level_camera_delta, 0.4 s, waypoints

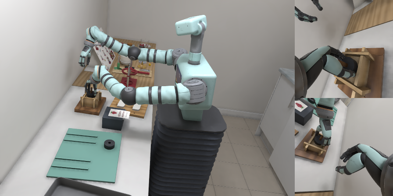R -313 623 1468, 2 99 14, -48 13 -87, 24, tips 13 21 105, 18 58 105, 4 57 105. L -250 752 1343, 1 100 0, 74 0 -67, 48, tips 16 -9 106, 18 -69 106, 3 -69 107. Base. Camera 1710, 6 48 87, 99 -13 0

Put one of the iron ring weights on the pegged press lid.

R500500500500500500501t500500500i500500500m500500500 L501475498500501500515t498509500i500490499m500490499 B500500500
